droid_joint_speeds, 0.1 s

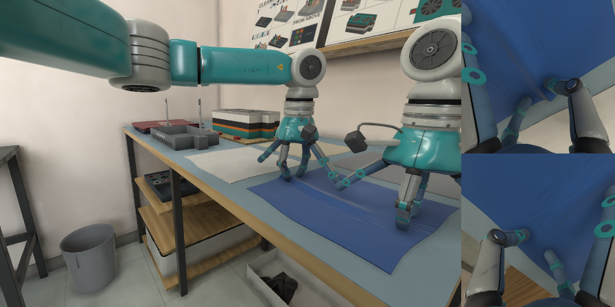R joints 97 12 -86 57 98 -79 74, 519 31 13, 1 0 -100, 98 -19 1, 33, tips 0 -24 123, 96 0 108, 0 22 124, -96 0 108. L joints 78 43 -66 71 -97 89 -149, 576 226 14, 0 0 -100, -98 19 0, 29, tips 0 20 124, 96 0 109, 0 -23 124, -96 0 109. Torso joints 338. Base. Head 39 15. Camera 150 58 177, 75 61 -26, 63 -78 0

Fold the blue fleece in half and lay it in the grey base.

[0.00, 0.00, 0.00, 0.00, 0.00, 0.00, 0.00, 1.00, 0.000, 0.092, -0.062, -0.020, 0.000, 0.010, 0.000, -0.110, -0.092, 0.020, 0.000, 0.010, 0.01, 0.02, 0.01, 0.02, 0.01, 0.02, 0.00, 0.82, 0.000, -0.016, 0.000, 0.000, 0.000, 0.000, 0.000, 0.000, 0.000, 0.000, 0.000, 0.000, 0.000, 0.000, 0.000, 0.00, 0.00, 0.00]
